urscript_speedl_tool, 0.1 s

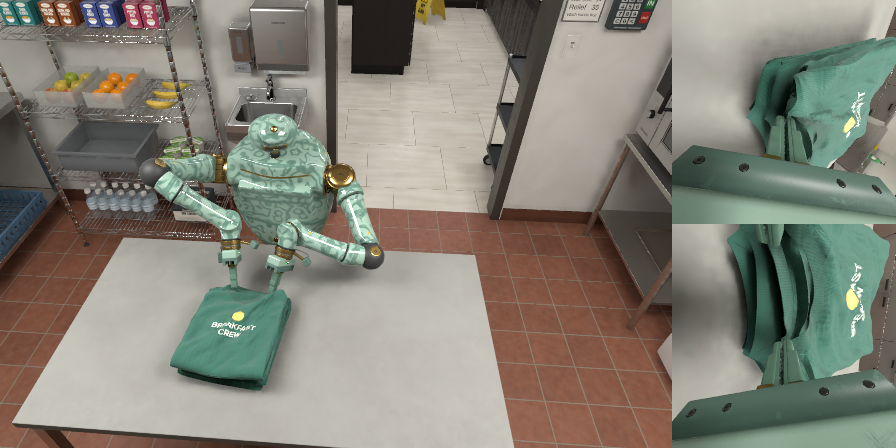R -353 1220 1074, 6 78 -62, 6 -62 -78, 2. L -221 1229 1057, -31 79 -53, -42 -61 -67, 2. Base. Camera 1297, 0 66 75, 100 0 0

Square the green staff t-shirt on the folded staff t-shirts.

speedl(in_tool([0.003, -0.035, -0.023, 0.00, 0.00, 0.00]), a=5) # right
rq_move(255) # right
speedl(in_tool([-0.011, -0.030, -0.027, 0.00, 0.00, 0.00]), a=5) # left
rq_move(242) # left
set_base([0.000, 0.000, 0.00])
